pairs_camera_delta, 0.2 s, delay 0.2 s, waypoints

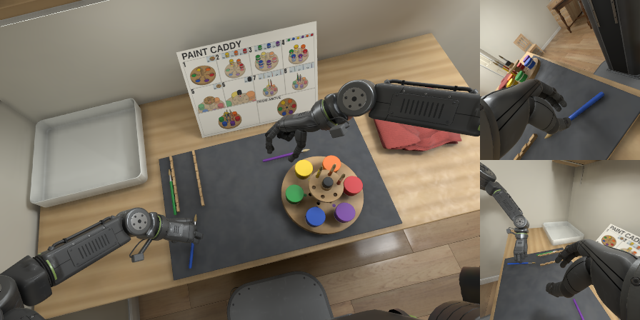R 96 -17 665, -23 78 57, -88 -42 22, 38, tips 13 14 105, 20 65 105, 5 65 105, -8 34 55, -18 33 50. L -147 231 838, 10 39 92, -99 0 10, 19, tips 12 -23 104, 20 -55 105, 5 -55 105, -8 -34 56, -18 -34 49. Base. Camera 894, -9 -39 -91

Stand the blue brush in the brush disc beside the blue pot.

R: position x=+1 y=+0 z=+0 grip=+1 thumb thumb_x=+0 thumb_y=+1 thumb_z=-1 middle middle_x=+0 middle_y=+1 middle_z=+0 ring ring_x=+0 ring_y=+0 ring_z=+0 little little_x=+0 little_y=+0 little_z=+0 | L: position x=+2 y=+7 z=+13 rotation rx=+0.2 ry=-0.3 rz=+0.1 grip=+1 thumb thumb_x=+0 thumb_y=+0 thumb_z=+0 index index_x=+0 index_y=+0 index_z=+0 middle middle_x=+0 middle_y=+1 middle_z=+0 ring ring_x=+0 ring_y=+0 ring_z=-1 little little_x=+0 little_y=+0 little_z=-1 | base forward=+0 left=+0 turn_left=+0.0
